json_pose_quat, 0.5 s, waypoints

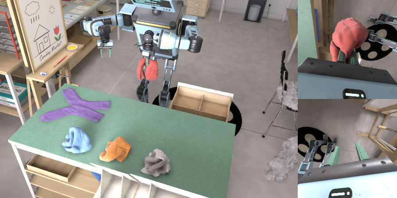R 411 -293 952, -1 0 -100, 42 -91 0, 49. L 458 56 985, 1 1 -100, -100 1 -1, 10. Base. Camera 2063 571 2019, -75 -23 -63, -32 95 4
{"right": {"position": [0.411, -0.293, 0.952], "rotation": [0.001, 0.976, 0.216, -0.005], "gripper": 0.049}, "left": {"position": [0.458, 0.056, 0.985], "rotation": [0.008, -0.703, 0.711, 0.000], "gripper": 0.010}, "base": [0.000, 0.000, 0.000]}

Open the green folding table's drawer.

{"right": {"position": [0.412, -0.292, 0.952]}, "left": {"position": [0.459, 0.056, 0.985], "rotation": [0.007, -0.703, 0.711, 0.001], "gripper": 0.005}, "base": [0.017, -0.002, -0.002]}
